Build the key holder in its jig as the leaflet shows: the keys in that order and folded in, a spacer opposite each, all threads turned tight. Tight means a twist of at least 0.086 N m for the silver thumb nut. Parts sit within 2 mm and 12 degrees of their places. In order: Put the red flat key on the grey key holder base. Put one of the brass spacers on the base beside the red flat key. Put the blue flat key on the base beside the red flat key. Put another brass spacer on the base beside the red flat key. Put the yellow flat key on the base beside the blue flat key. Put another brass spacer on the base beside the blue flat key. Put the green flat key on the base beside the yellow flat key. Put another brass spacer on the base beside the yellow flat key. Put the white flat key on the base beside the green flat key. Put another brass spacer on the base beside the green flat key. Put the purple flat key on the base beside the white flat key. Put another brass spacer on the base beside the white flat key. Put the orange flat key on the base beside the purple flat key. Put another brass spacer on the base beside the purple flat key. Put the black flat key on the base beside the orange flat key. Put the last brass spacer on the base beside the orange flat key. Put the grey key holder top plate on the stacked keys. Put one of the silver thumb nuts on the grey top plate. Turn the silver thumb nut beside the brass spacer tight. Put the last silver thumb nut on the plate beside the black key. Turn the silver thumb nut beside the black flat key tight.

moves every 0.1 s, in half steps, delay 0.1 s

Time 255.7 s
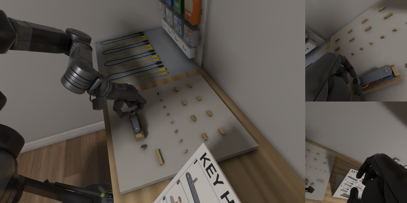C545 R457492312500600499600500500011t518529606i517565608m506544574r490540566l479539560e442473239 L470616355500600500410500457008t519469606i518436608m507455567r490458560l479459555e418577416

Lt500492498i502509498r500500501
Lt498494498i501507498l500500501
Lt498494498
Lt498494498i502507497
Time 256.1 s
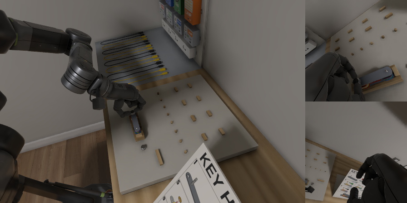C545 R457492312500600499600500500011t518529606i517565608m506544574r490540566l479539560e442473239 L470616355500600500410500457003t519466606i519440608m507455569r490458561l478459555e418577417

Lt497494498i503507497m500500501
Lt496493497i503507497
L498500499i503508497r500500501
Lt497492498
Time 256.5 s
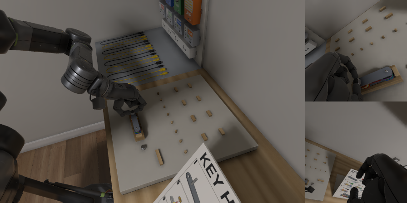C545 R457493313500600499600500500011t518529606i517565608m506544574r490540566l479539560e442473240 L471616355500600500410500457002t515466606i522441608m507455569r490458562l478459556e418577417

Li501508497
Lt499492498i499508497
Lt497499499i502501499
Lt496502499i503498499
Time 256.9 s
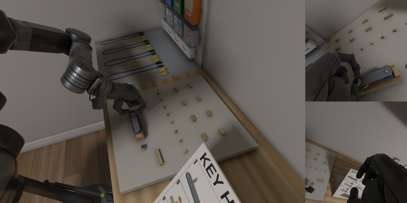C545 R457492312500600499600500500011t518529606i517565608m506544574r490540566l479539560e442473240 L470615355500600500410500457000t511464607i526443608m507455570r490458562l478459556e418577417

hold
Lt500503500i499496500
Lt506503500i494495500
Lt510503500i490496500
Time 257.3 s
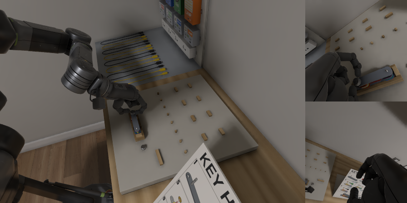C545 R457493313500600499600500500011t518529606i517565608m506544574r490540566l479539560e442473240 L470616355500600500410500457003t508466606i528440608m507455570r490458562l478459556e418577417

Lt510502500i491497500
Lt506500500i495502500
Lt502496499i499506499
Lt500493498i501509498
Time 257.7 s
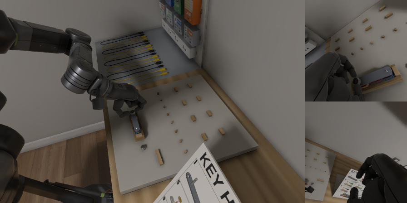C545 R457492312500600500600500500011t518529606i517565608m506544574r490540566l479539560e442473239 L470616355500600500410500457007t519468606i518437608m507455570r490458562l478459556e418577417

Lt499493499i501508498
hold
Lt498494498i502507497
Lt498494498i503507497
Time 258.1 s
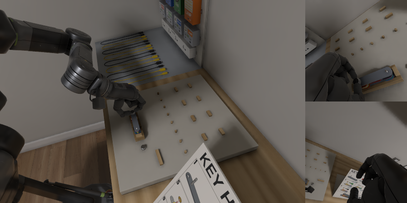C545 R457492312500600499600500500011t518529606i517565608m506544574r490540566l479539560e442473239 L470616355500600500410500457003t518466606i518440608m507455570r490458562l478459556e418577417

Lt497494497
Lt496493497i503508496
Lt496492497i502508496
Li502509496
